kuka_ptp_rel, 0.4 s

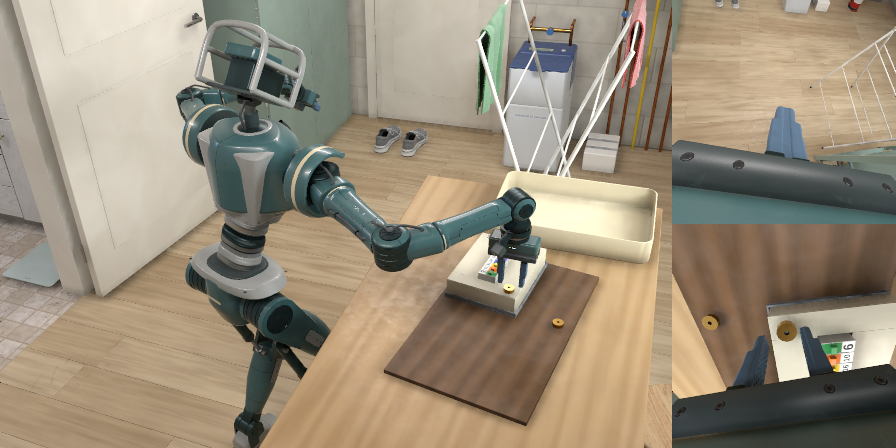R joints 101 110 -91 85 -94 98 135, 224 -671 106, 0 0 -100, -33 94 0, 38. L joints 79 67 -75 106 53 -62 -128, 586 353 154, 73 6 -68, 10 -99 2, 0. Torso joints 353. Base. Camera -1037 -1394 1173, 59 61 -53, 70 -72 -5

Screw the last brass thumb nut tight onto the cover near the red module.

R: PTP_REL {A1 -4.45, A2 -8.50, A3 4.12, A4 -16.71, A5 -6.37, A6 -2.59, A7 -39.36}
R: GRIP(40.1)
